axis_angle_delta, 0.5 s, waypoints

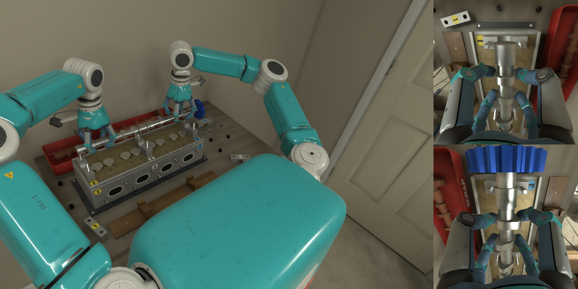R 495 -177 192, 0 0 -100, -69 73 0, 38, tips 0 -25 122, 30 0 122, 0 27 122, -25 0 122. L 502 103 192, 0 0 -100, 73 69 0, 38, tips 0 25 122, 28 0 123, 0 -26 123, -31 0 122. Base. Camera -132 300 732, 52 -57 -64, -66 -74 12

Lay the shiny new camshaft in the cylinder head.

right position: -0.1 0.1 -3.7; rotation: -0.92 -0.22 -0.33 0.1; gripper: 2.3; thumb: 0.0 2.1 -1.1; index: -3.2 0.0 -1.7; middle: -0.3 -3.3 -1.9; ring: 3.1 0.0 -1.9
left position: -0.1 0.1 -3.7; rotation: 0.49 -0.87 -0.10 0.2; gripper: 2.3; thumb: 0.0 -2.2 -1.2; index: -3.5 0.0 -2.0; middle: 0.3 3.3 -1.9; ring: 3.2 0.0 -1.5
base: 0.0 0.0 0.0
